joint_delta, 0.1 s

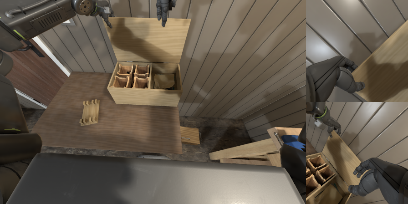R joints 132 20 -106 89 94 -66 58, 558 -6 465, 8 1 -100, 97 21 9, 29, tips 13 19 105, 20 60 106, 5 60 105, -8 34 55, -18 33 50. L joints 108 45 -99 81 64 -47 45, 709 239 397, 39 -3 -92, -92 7 -39, 22, tips 13 -22 105, 20 -57 106, 5 -56 106, -8 -33 55, -18 -33 49. Torso joints 754. Base. Head 3 57. Camera 124 4 610, 54 3 -84, 5 -100 0

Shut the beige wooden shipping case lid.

R493459494446512506493501t500500500i500500500m500500500r500501499l501500500 L504531500560465491539498t500499500i500501500m500500499r500500500l500500500 B500500500
